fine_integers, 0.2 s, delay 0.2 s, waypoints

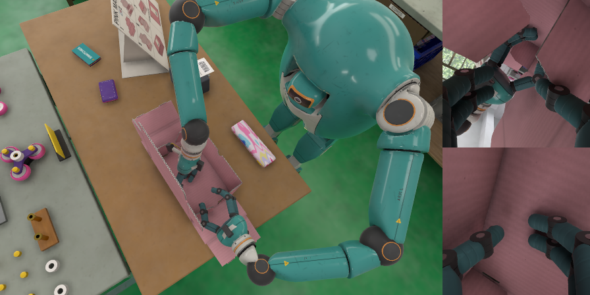R 577 10 825, 31 15 -94, -84 -43 -34, 24, tips 0 -21 145, 12 20 147, -12 20 147. L 548 120 894, 4 -96 -27, 88 16 -44, 42, tips 0 29 145, 12 -31 147, -12 -31 147. Base. Camera 653 271 1678, -26 -32 -91, -84 54 5
57738,974,82504,-24177,14833,-2702,2441,0,-2134,14533,1151,2027,14662,-1152,2006,14654,54785,12037,89371,10526,18005,-13356,4230,0,2863,14533,1152,-3061,14686,-1151,-3095,14714,0,0,0

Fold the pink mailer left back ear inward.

57507,967,81851,-24233,14841,-2662,4656,0,-2434,14533,1151,3325,14961,-1152,4454,14954,54789,12087,88727,10484,18114,-13462,4687,0,3325,14544,1151,-3070,14680,-1151,-3104,14708,8,-20,-7
